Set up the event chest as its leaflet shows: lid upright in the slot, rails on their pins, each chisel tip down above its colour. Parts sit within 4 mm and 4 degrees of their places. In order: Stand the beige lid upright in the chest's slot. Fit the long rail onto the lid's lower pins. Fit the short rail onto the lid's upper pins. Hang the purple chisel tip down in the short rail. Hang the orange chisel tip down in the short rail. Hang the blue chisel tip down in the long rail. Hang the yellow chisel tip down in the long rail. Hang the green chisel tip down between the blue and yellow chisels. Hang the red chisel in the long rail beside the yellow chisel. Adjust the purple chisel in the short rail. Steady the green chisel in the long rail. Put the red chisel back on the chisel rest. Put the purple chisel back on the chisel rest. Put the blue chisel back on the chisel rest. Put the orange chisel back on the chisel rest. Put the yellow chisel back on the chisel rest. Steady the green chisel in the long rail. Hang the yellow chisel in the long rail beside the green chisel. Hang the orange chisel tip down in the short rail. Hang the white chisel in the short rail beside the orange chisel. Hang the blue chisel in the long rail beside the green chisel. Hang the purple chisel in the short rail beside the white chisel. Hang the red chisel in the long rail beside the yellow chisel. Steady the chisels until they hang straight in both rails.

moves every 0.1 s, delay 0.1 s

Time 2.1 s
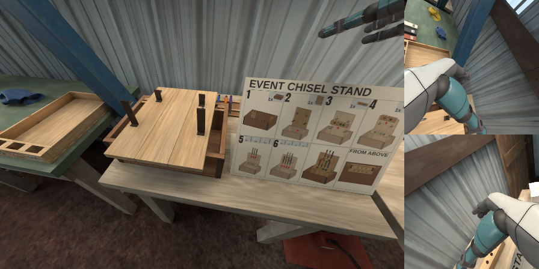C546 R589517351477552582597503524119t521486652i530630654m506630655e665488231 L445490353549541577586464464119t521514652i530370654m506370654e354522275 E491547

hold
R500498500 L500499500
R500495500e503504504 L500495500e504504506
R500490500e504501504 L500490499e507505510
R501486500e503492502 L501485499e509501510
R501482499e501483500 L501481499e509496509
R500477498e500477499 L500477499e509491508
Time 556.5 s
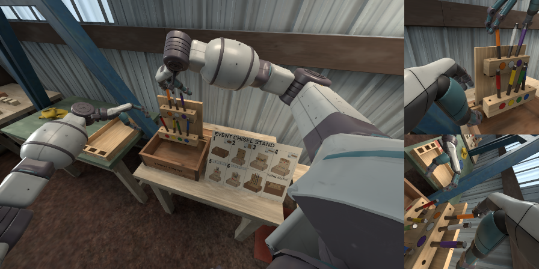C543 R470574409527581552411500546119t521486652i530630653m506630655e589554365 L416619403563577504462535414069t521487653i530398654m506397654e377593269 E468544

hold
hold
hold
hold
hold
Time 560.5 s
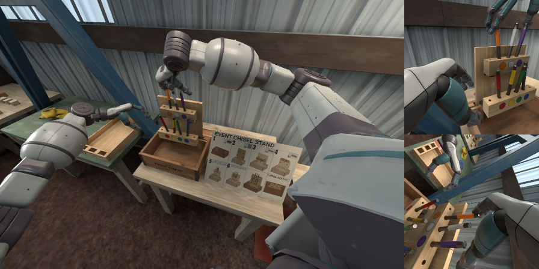C543 R470574409527581552411500546119t521486652i530630653m506630655e589554365 L416619403563577504462535414069t521487653i530398654m506397654e377593269 E468544

hold
hold
hold
hold
hold
hold
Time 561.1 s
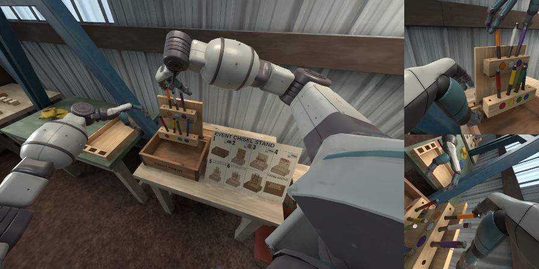C543 R470574409527581552411500546119t521486652i530630653m506630655e589554365 L416619403563577504462535414069t521487653i530398654m506397654e377593269 E468544

hold
hold
hold
hold
hold
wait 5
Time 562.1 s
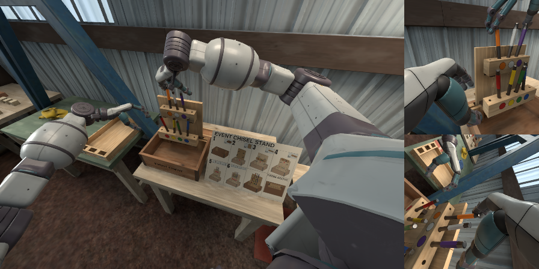C543 R470574409527581552411500546119t521486652i530630653m506630655e589554365 L416619403563577504462535414069t521487653i530398654m506397654e377593269 E468544

hold
hold
hold
hold
hold
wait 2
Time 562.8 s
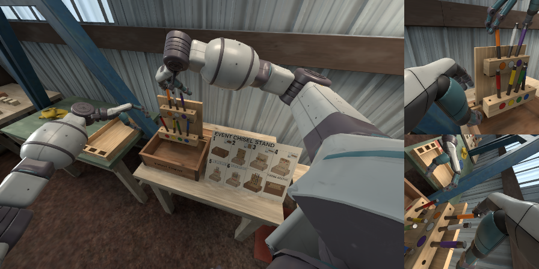C543 R470574409527581552411500546119t521486652i530630653m506630655e589554365 L416619403563577504462535414069t521487653i530398654m506397654e377593269 E468544

hold
hold
hold
hold
hold
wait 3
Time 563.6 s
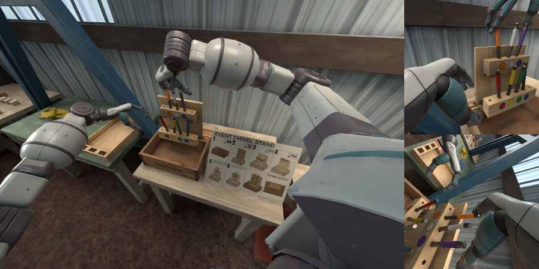C543 R470574409527581552411500546119t521486652i530630653m506630655e589554365 L416619403563577504462535414069t521487653i530398654m506397654e377593269 E468544

hold
hold
hold
hold
hold
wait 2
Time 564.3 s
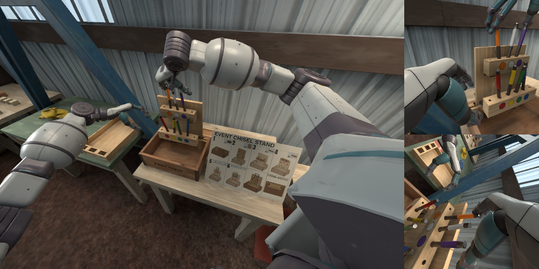C543 R470574409527581552411500546119t521486652i530630653m506630655e589554365 L416619403563577504462535414069t521487653i530398654m506397654e377593269 E468544

hold
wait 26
R499499502
R497498504
R495496507
R493493507
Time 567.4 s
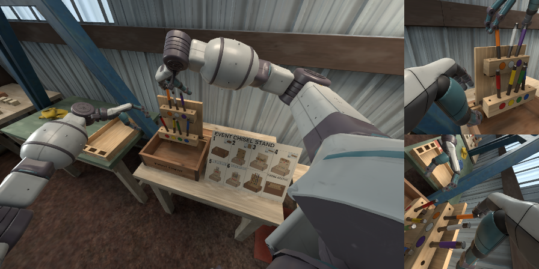C543 R470574410527581552411500546119t521486652i530630653m506630655e589554365 L416619403563577504462535414069t521487653i530398654m506397654e377593269 E468544

R492485504501500500500
R493478499
R495472493
R497472488
R498482490
